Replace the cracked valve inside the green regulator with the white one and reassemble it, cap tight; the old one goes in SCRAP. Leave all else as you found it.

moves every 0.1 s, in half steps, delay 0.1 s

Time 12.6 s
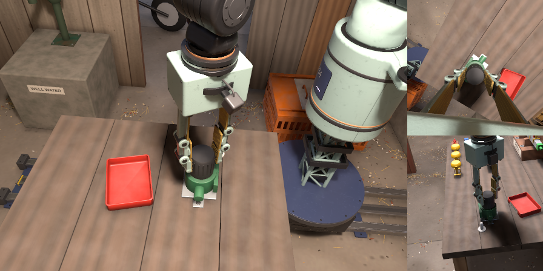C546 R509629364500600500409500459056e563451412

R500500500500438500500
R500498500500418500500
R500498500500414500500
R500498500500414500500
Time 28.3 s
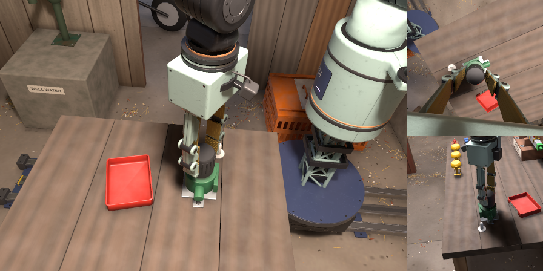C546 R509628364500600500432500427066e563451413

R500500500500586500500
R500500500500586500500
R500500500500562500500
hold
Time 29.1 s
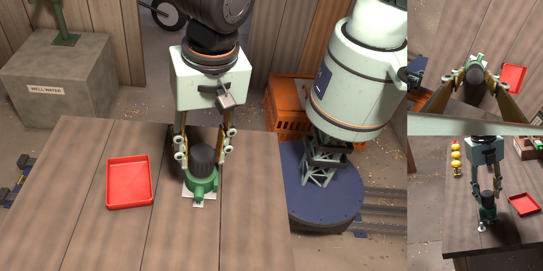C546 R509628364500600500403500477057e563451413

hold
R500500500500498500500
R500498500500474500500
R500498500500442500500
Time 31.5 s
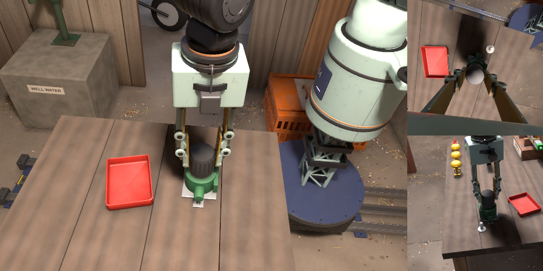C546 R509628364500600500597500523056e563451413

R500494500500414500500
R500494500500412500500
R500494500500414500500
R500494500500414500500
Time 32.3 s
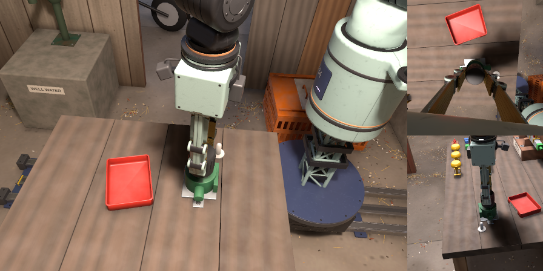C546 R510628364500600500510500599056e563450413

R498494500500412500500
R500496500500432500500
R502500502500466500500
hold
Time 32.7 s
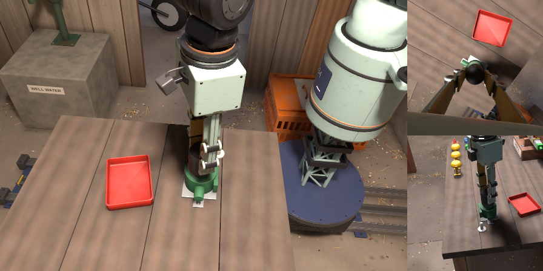C546 R509627364500600500465500594056e564450413

R500500500
R500500500500500500500
R500492500
R500474500
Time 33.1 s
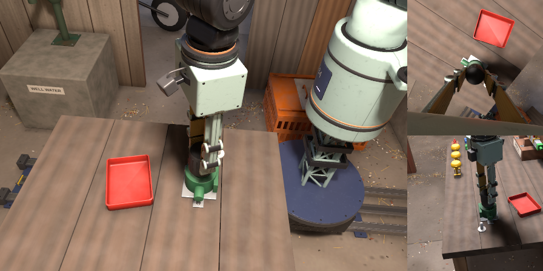C546 R509627364500600500464500593056e564450413

R500454498
R502434496
R512438477
R527456445
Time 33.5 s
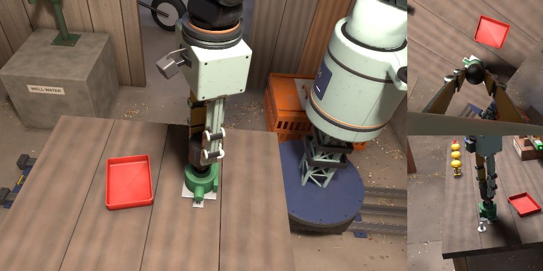C546 R510615362500600499465500594056e569444417

R540484414
R546506399
R545530403
R540554416
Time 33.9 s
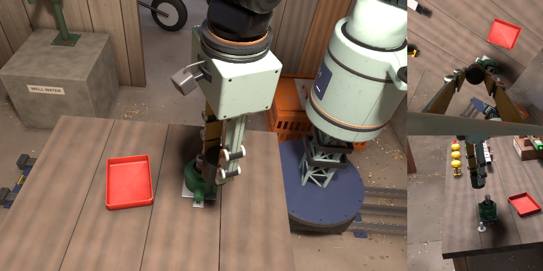C546 R519615344499600502465498594056e574448406

R530578441
R517596466
R505598487
R500586498
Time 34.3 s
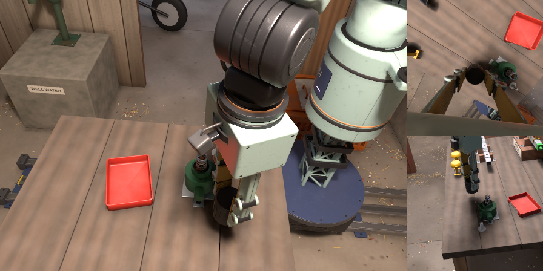C546 R523633335500600502464499593056e570459394

R500564500
R500542502
R500524502
hold
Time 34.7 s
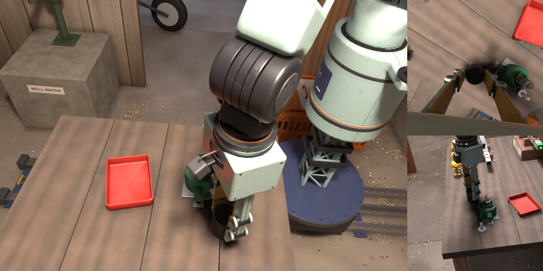C546 R523642335500600500465500593056e567464391

hold
R500500500
hold
R500500500500500500514
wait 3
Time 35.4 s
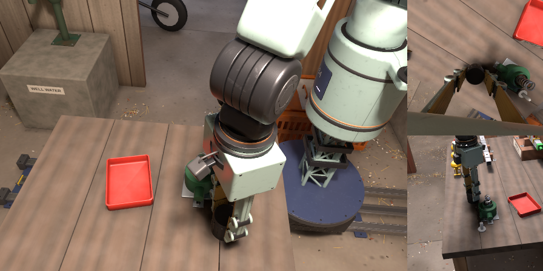C546 R523643335500600500465500594067e567464391

hold
hold
R500492500
R500478500
R500454500
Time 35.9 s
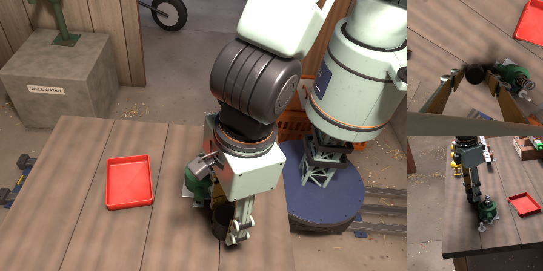C546 R523642335500600500465500594070e568463391

R500434500
R498418504500500500474
R493412513
R485422534
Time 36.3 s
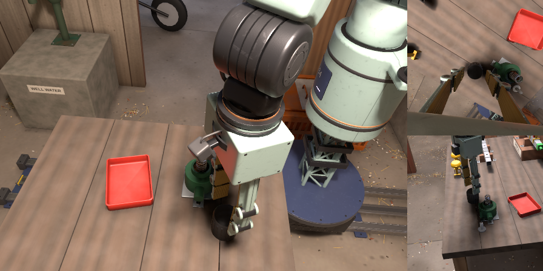C546 R522628336499600500465500593067e573454399

R472442561
R462466582
R455482595
R457502593
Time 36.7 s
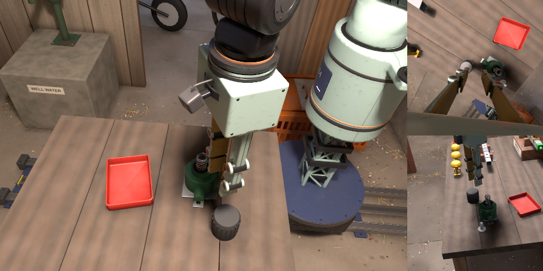C546 R516617349500600499464501593044e572446411

R462522580
R473540557
R485554530
R495554511
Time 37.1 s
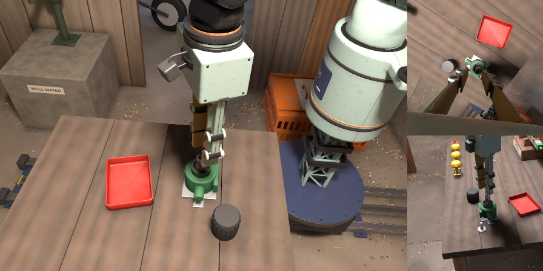C546 R510622363501600499465501594044e565448415

R500548500
R500530500
R500514500
R500504500
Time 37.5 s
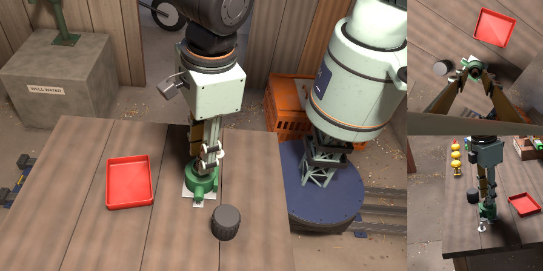C546 R509630364500600500464500593044e562452412

hold
R500500500500500500473
R500500500
hold
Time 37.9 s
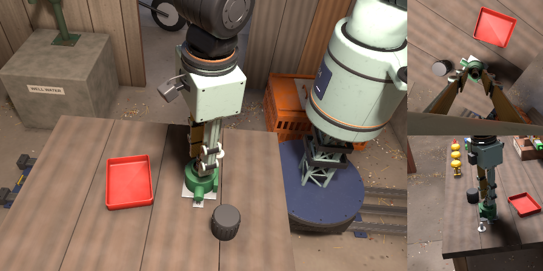C546 R509630364500600500465500593043e562452412

hold
hold
hold
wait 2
R500484500
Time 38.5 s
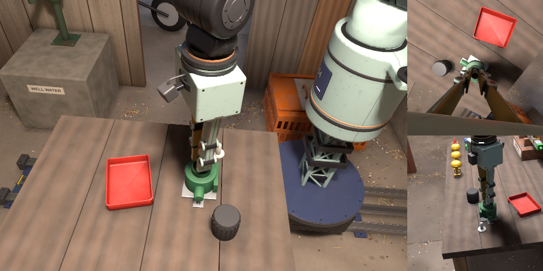C546 R509630364500600500465500593022e562452412

R500466500
R498444502
R493438509
R475446533
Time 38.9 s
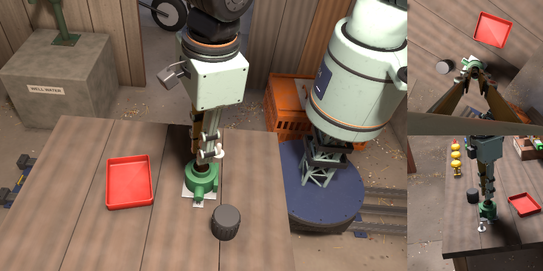C546 R509621364500600500464500593022e566447416

R456468559
R439496578
R436516583
R441542574
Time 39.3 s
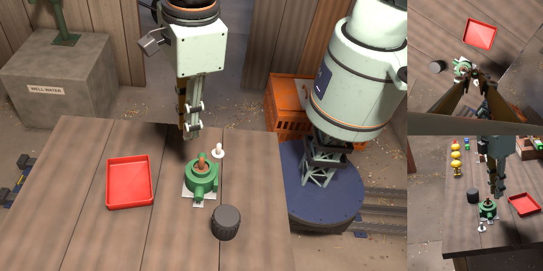C546 R498618378501600499464502593022e561445426

R454564561
R472586539
R486594519
R497586506
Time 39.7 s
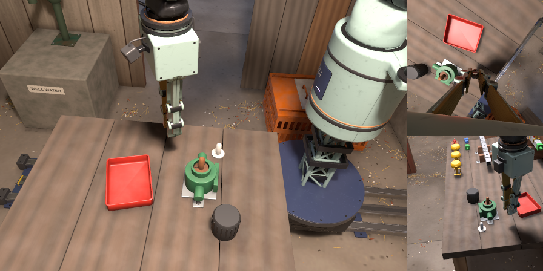C546 R491633387502600499465501594022e549454425

R500570500
R502548498
R502530500
R500512500
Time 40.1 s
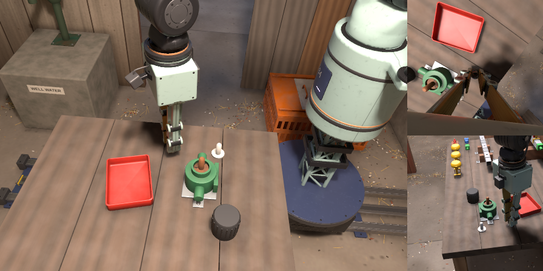C546 R491645387500600500464500593022e544460421

R500504500
hold
hold
R500500500500500500516
hold
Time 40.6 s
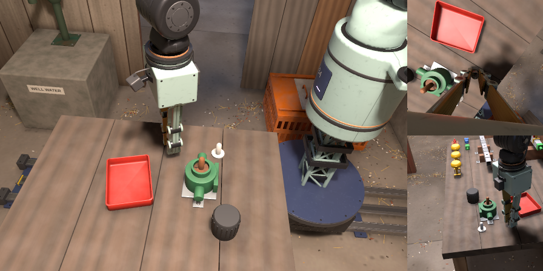C546 R491645387500600500464500593022e544460421

hold
hold
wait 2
R500498500
R500486500
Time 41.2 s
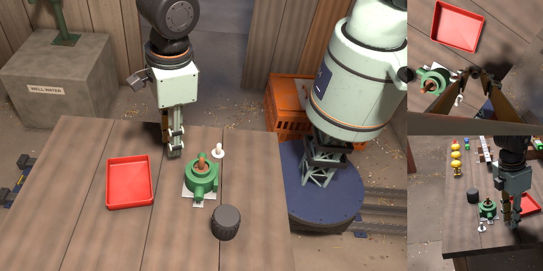C546 R491645387500600500464500593038e544460421

R500470500
R502446500
R502428500500500500497
R504416496
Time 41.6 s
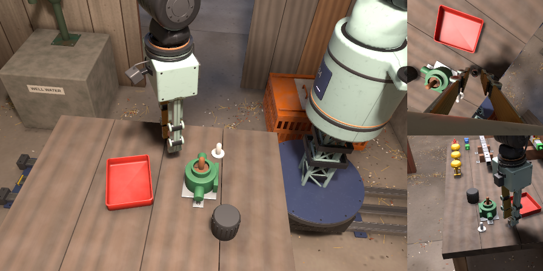C546 R491637387500600500464500593038e549454425

R509414487
R525428465
R541444446
R555468428
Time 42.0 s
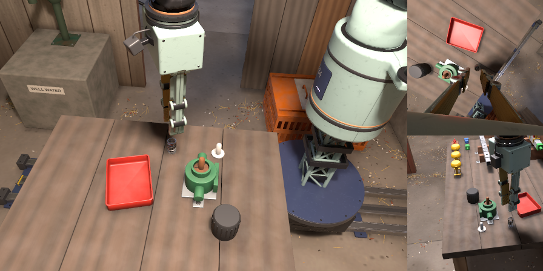C546 R495621383499600499465500594035e560446426

R560488420
R559510422
R552526435
R532542461
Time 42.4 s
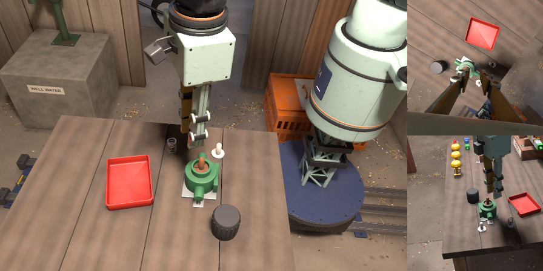C546 R506619367499600501465499594035e566447417

R514552483
R502554496
R500542500
R500520500
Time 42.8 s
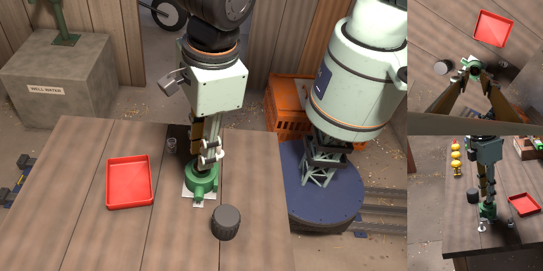C546 R509629364500600501465499594035e562452412

hold
R500500500
R500500500500500500473
hold
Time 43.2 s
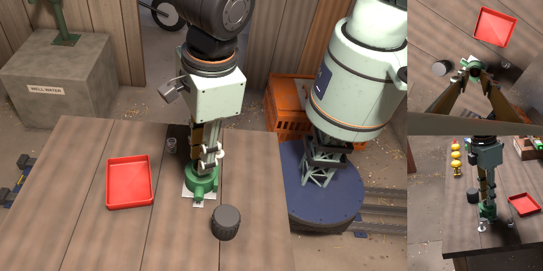C546 R509631364500600500464500593035e562452412

hold
hold
hold
hold
hold
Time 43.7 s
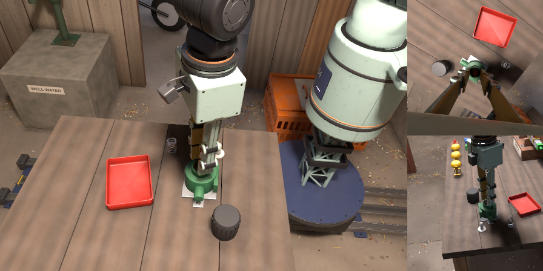C546 R509631364500600500465500593025e562452412

hold
hold
hold
R500500500500500500496
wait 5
R500482500
R494466499
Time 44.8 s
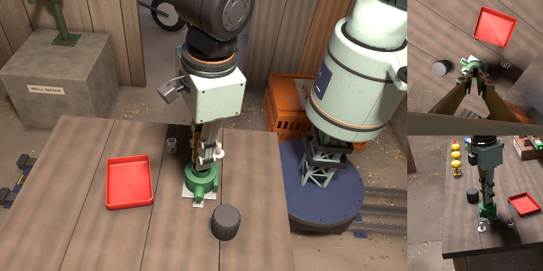C546 R509630364500600500465500593012e562452412

R470454499
R438462498
R407478497
R391498495
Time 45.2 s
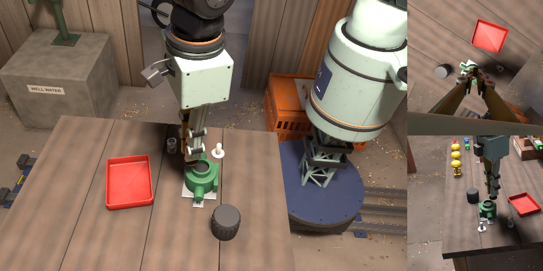C546 R499622363501600500464500593012e560451415

R385516493
R387526493
R401546496
R421570498
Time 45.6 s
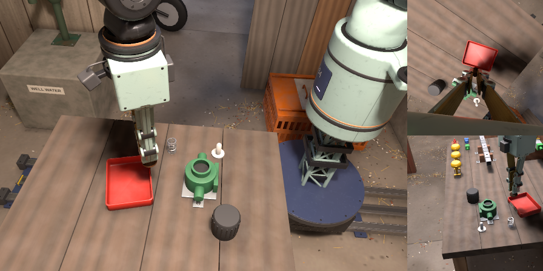C546 R476627362502600501464500593012e545463413

R451580497
R478574498
R496554500
R500534500
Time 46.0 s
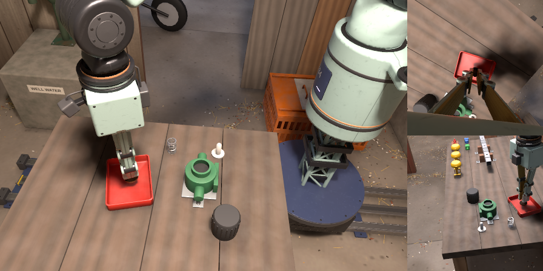C546 R470641362501600500465500593012e537473410

R502516500
hold
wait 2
R500500500500500500515
hold
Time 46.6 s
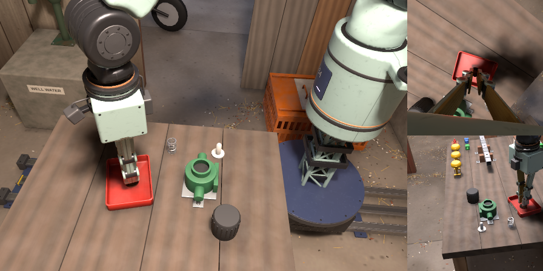C546 R470643362500600500465500593012e537474410

hold
hold
hold
hold
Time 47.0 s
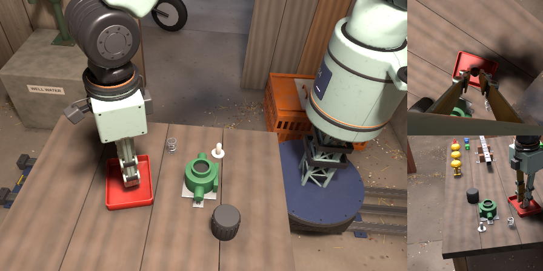C546 R470643362500600500464500593027e537474410

R500492500500500500509
R500476500
R504452502
R511428505
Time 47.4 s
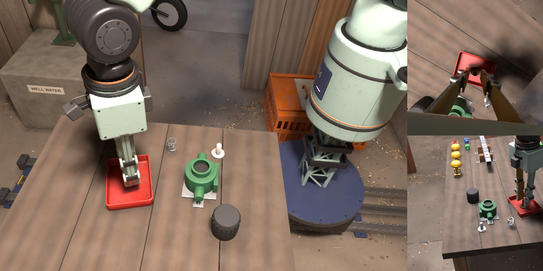C546 R470638362500600500464500593036e539471411

R527422513
R555434527
R582462538
R599482546
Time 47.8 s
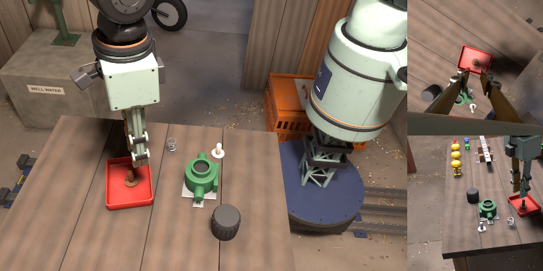C546 R480625367499600499464500593036e549458417

R603496550
R603500550
R603500550
R605500550
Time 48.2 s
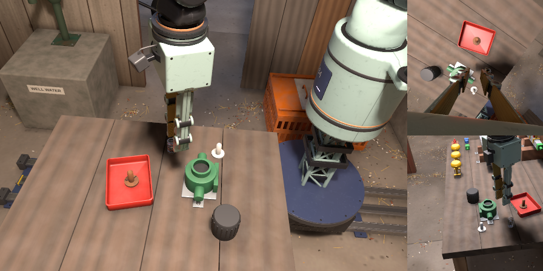C546 R501625377498600499464500593036e561447422

R599510548
R589528543
R563542532
R534544517
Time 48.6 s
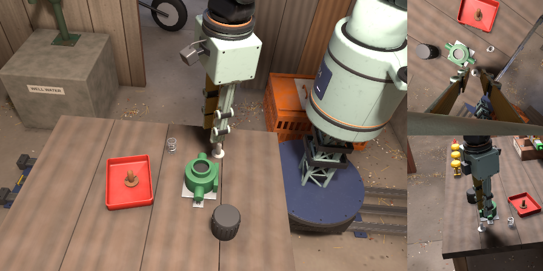C546 R519629385498600499464500593036e567443423

R511532505
hold
R500504500
hold
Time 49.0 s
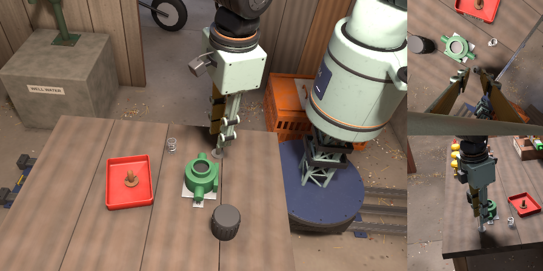C546 R520633386499600500464500593036e564445421

hold
R500510500
R500522500
R500536500
